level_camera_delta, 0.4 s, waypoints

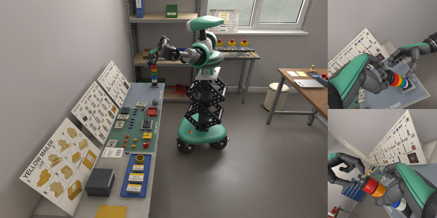R -124 747 1893, 43 2 -90, -90 0 -43, 71, tips 15 4 125, 21 90 125, 4 90 125, -12 91 121, -28 92 108. L -102 678 1851, 1 100 2, 100 -1 -7, 29, tips 15 -25 124, 24 -69 125, 6 -69 125, -10 -41 64, -21 -39 58. Base. Camera 942, -1 55 84, 100 1 0

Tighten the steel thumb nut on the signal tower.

R500500500500500500501t500500500i500500500m500500500r500499500 L500499501499430501492t500497500i500505500m500506500r500501502l500500501
